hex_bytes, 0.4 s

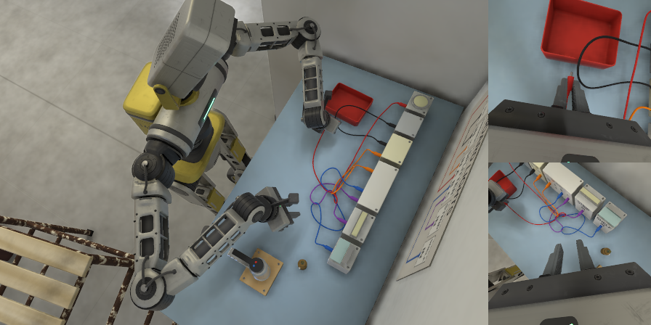R -9 1033 298, 49 84 21, 40 0 -92, 27. L 140 1224 679, 31 86 40, 78 0 -62, 10. Base. Camera 1274, -13 91 40, 99 14 0

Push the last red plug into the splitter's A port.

800800800800800800C1879195D6B9643800B00FFF800800800
